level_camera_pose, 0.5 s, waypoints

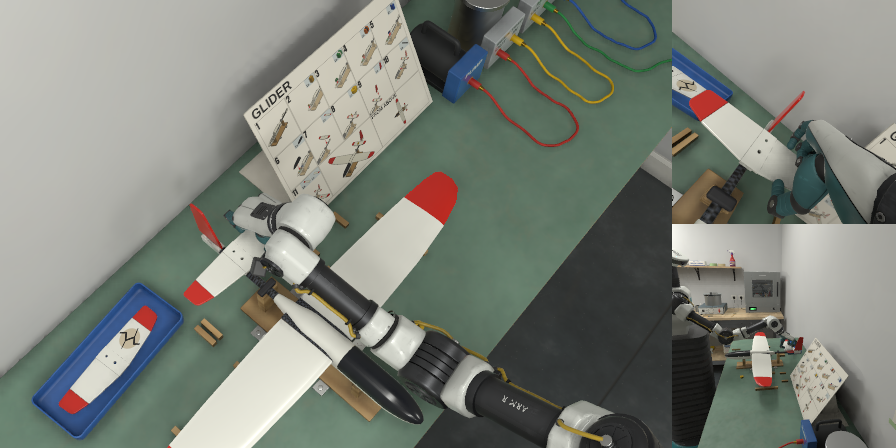R -107 1301 579, -2 100 0, -81 -2 59, 31, tips 16 15 108, 16 78 108, 6 45 63, -10 43 57, -22 42 52. Base. Camera 1441, 3 90 43, 100 -3 0
R473825395498600500419498559031t500500500i500500500m500500500r500500500l500500500 B500500500

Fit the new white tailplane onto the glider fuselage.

R473827395498600501420497559016t501512497i502488497
